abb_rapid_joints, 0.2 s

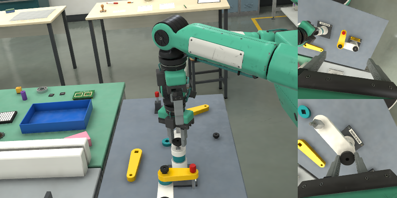R joints 100 4 -95 84 -80 87 -156, 557 102 155, -1 0 -100, -82 57 1, 36. L joints 142 43 -121 90 -55 98 -141, 567 300 399, 0 0 -100, 0 100 0, 110. Torso joints 576. Base. Camera 630 1148 888, 1 -88 -47, -99 4 -10
T_ROB_R: MoveAbsJ [99.6,4.2,-94.6,84.1,-79.9,87.0,-155.7], vmax, fine, tool0;
T_ROB_R: g_MoveTo 36.4;
T_ROB_L: MoveAbsJ [141.5,43.4,-121.2,89.6,-55.1,98.1,-141.4], vmax, fine, tool0;
T_ROB_L: g_MoveTo 110.0;
Set_torso [576.0];
Set_base [0.0,0.0,0.0];

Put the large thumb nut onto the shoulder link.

T_ROB_R: MoveAbsJ [99.0,4.2,-95.1,84.2,-80.5,86.4,-155.6], vmax, fine, tool0;
T_ROB_R: g_MoveTo 26.6;
Set_base [0.1,0.2,0.0];
